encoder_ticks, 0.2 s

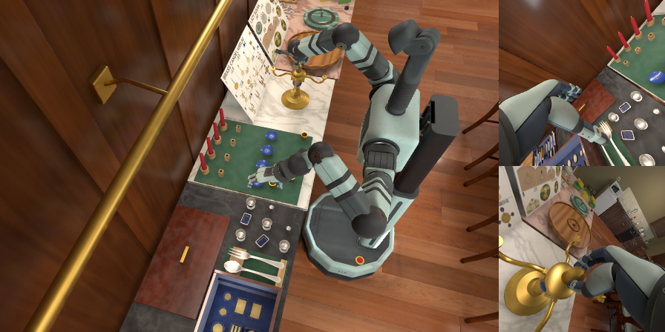R joints 141 -11 -20 104 23 -42 81, 451 -393 225, 0 -1 -100, -28 -96 1, 22, tips 13 22 104, 21 56 105, 6 56 105, -9 37 47. L joints 170 70 47 114 83 -11 -50, 424 369 355, 0 0 -100, -100 -1 0, 81, tips 13 10 103, 18 -89 104, 3 -89 105, -11 -90 102. Torso joints 716. Base. Camera 296 947 1344, 17 -53 -83, -96 -27 -2
3657,1927,1825,3237,2311,1566,2968,22,13,22,104,21,56,105,6,56,105,-9,37,47,3985,2847,2587,3351,2997,1919,1477,81,13,10,103,18,-89,104,3,-89,105,-11,-90,102,716,0,0,2048

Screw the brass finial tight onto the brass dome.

3628,1940,1829,3179,2344,1474,3032,7,20,51,92,18,41,100,4,43,98,-9,37,47,3985,2848,2587,3351,2998,1919,1477,81,13,10,103,18,-89,104,3,-89,105,-11,-90,102,716,0,0,2048
